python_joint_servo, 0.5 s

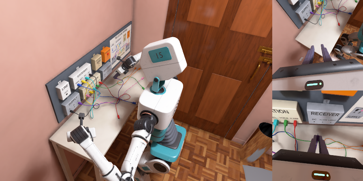R joints 127 53 -118 122 -104 71 77, 514 -239 132, 56 -7 -83, -11 -99 1, 12. L joints 137 103 -93 109 -61 104 -30, 330 419 234, 38 -45 -81, -77 -64 0, 31. Torso joints 247. Base. Camera -147 877 1117, 29 -70 -66, -90 -43 6
right.servo_j([2.221, 0.918, -2.065, 2.137, -1.817, 1.243, 1.350])
right.gripper.move(0.012)
left.servo_j([2.396, 1.797, -1.629, 1.904, -1.067, 1.816, -0.516])
left.gripper.move(0.031)
torso.move(0.247)
base.move(0.000, 0.000, 0.000)

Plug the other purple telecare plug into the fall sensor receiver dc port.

right.servo_j([2.144, 0.848, -2.062, 1.962, -1.787, 1.105, 1.151])
right.gripper.move(0.000)
left.servo_j([2.395, 1.800, -1.631, 1.906, -1.068, 1.814, -0.518])
torso.move(0.249)
